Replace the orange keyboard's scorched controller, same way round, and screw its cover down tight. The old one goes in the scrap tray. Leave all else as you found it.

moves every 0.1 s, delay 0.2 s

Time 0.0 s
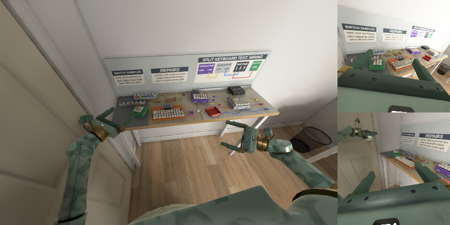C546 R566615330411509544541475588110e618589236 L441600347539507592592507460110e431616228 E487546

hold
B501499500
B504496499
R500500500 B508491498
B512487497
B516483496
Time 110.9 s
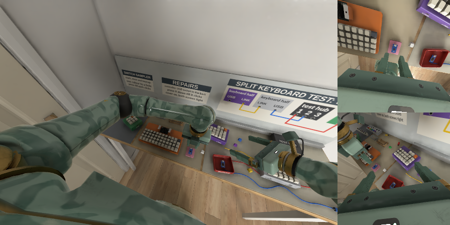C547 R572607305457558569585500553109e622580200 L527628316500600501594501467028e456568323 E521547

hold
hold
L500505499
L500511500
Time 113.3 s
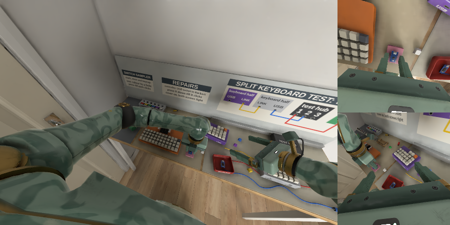C547 R572607305457558569585500553109e622580200 L528645316500600500594500467028e457578318 E521547

L500500499500500500481
hold
hold
hold
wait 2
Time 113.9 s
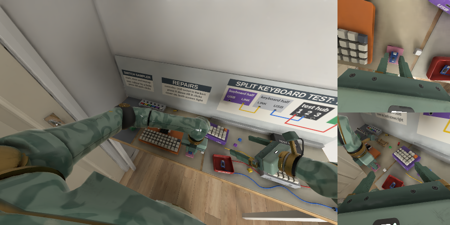C547 R572607305457558569585500553109e622580200 L528645316500600500594500467028e457578318 E521547

L499499500
L499496500
L500491500
L500486500
L500484500
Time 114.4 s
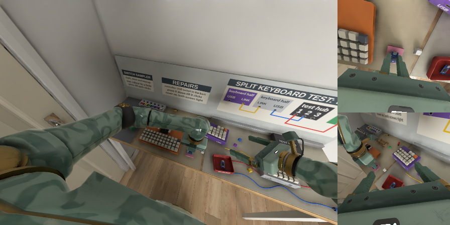C547 R572607305457558569585500553109e622580200 L528644316500600500594500467017e457577318 E521547

L500487500
L500492500
L500496500
hold
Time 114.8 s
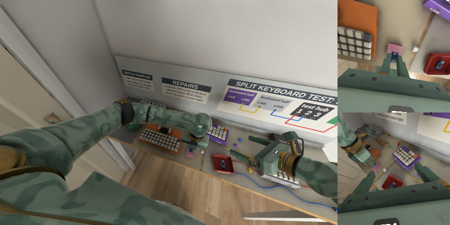C547 R572607305457558569585500553109e622580200 L528638316500600500594500466017e457574320 E521547

hold
L497493502
L492487507
L482487516
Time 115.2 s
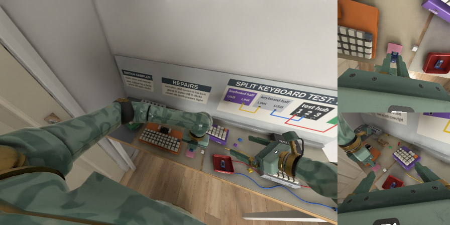C547 R572607305457558569585500553109e622580200 L528638316500600500594500467017e457574320 E521547

L473490524
L467495530
L464499533
L463501534
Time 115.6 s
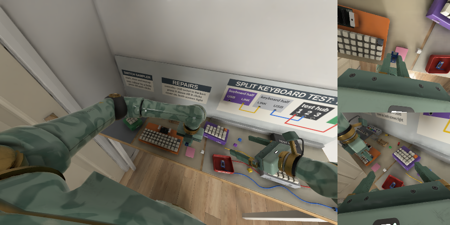C547 R572607305457558569585500553109e622580200 L521632323500600500594500466017e449570323 E521547

L463501534
L464502534
L466503532
L474507523
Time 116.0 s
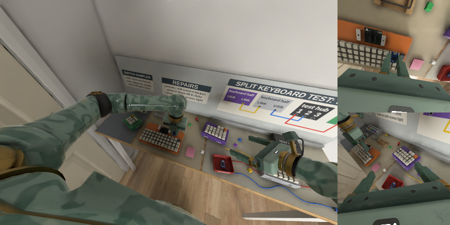C547 R572607305457558569585500553109e622580200 L502633339500600499594500467017e431568323 E521547

L485512513
L493512506
L497508503
L499504501
